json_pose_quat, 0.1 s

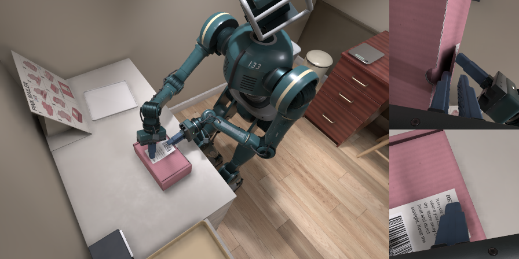R 546 -12 91, 29 34 -90, 95 -15 26, 0. L 452 -13 96, 97 -3 -22, 22 -1 98, 12. Base. Camera 737 460 977, -39 -44 -81, -79 61 5
{"right": {"position": [0.546, -0.012, 0.091], "rotation": [0.028, -0.724, -0.651, -0.227], "gripper": 0.000}, "left": {"position": [0.452, -0.013, 0.096], "rotation": [0.448, 0.562, 0.543, 0.435], "gripper": 0.012}, "base": [0.000, 0.000, 0.000]}

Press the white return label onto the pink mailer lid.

{"right": {"position": [0.546, -0.012, 0.084], "rotation": [0.028, -0.725, -0.651, -0.222]}, "left": {"position": [0.452, -0.013, 0.095], "rotation": [0.447, 0.562, 0.543, 0.435], "gripper": 0.014}}
